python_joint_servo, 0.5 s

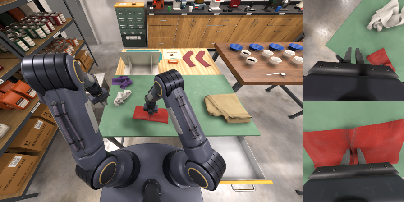R joints -36 70 -19 92 1 29 35, 453 5 814, 0 0 -100, -13 -99 0, 21. L joints -21 35 -49 102 10 46 14, 442 335 982, 0 0 -100, 66 -75 0, 12. Torso joints 588. Base. Head 0 55. Camera 45 1 1591, 57 0 -82, 0 -100 0
right.servo_j([-0.634, 1.223, -0.338, 1.604, 0.015, 0.499, 0.608])
right.gripper.move(0.021)
left.servo_j([-0.363, 0.607, -0.859, 1.785, 0.174, 0.804, 0.241])
left.gripper.move(0.012)
torso.move(0.588)
base.move(0.000, 0.000, 0.000)
head.move(0.000, 0.960)

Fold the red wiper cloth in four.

right.servo_j([-0.633, 1.228, -0.337, 1.605, 0.015, 0.494, 0.609])
right.gripper.move(0.015)
left.servo_j([-0.363, 0.608, -0.859, 1.785, 0.174, 0.805, 0.241])
